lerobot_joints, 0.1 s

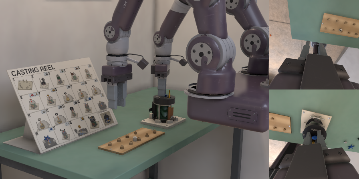R joints 8 33 24 89 1 34 -33, 475 -247 977, -1 1 -100, 40 -92 -1, 23. L joints 0 8 31 112 0 29 0, 369 190 1033, 0 0 -100, -1 -100 0, 32. Torso joints 795. Base. Camera -401 1183 1348, 57 -80 -21, -81 -58 1
{"right_j1.pos": 8.2, "right_j2.pos": 33.5, "right_j3.pos": 23.8, "right_j4.pos": 89.0, "right_j5.pos": 0.6, "right_j6.pos": 34.1, "right_j7.pos": -32.5, "right_grip.pos": 24, "left_j1.pos": 0.0, "left_j2.pos": 7.5, "left_j3.pos": 31.4, "left_j4.pos": 112.3, "left_j5.pos": -0.4, "left_j6.pos": 28.9, "left_j7.pos": -0.1, "left_grip.pos": 34, "t1.pos": 795.4, "forward.pos": 0.0, "left.pos": 0.0, "turn_left.pos": 0.0}

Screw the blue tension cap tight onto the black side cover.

{"right_j1.pos": 7.7, "right_j2.pos": 32.6, "right_j3.pos": 24.4, "right_j4.pos": 89.9, "right_j5.pos": 0.3, "right_j6.pos": 33.5, "right_j7.pos": -62.0, "right_grip.pos": 24, "left_j1.pos": 0.0, "left_j2.pos": 7.5, "left_j3.pos": 31.4, "left_j4.pos": 112.3, "left_j5.pos": -0.4, "left_j6.pos": 28.9, "left_j7.pos": -0.1, "left_grip.pos": 34, "t1.pos": 795.4, "forward.pos": -0.1, "left.pos": 0.1, "turn_left.pos": 0.0}
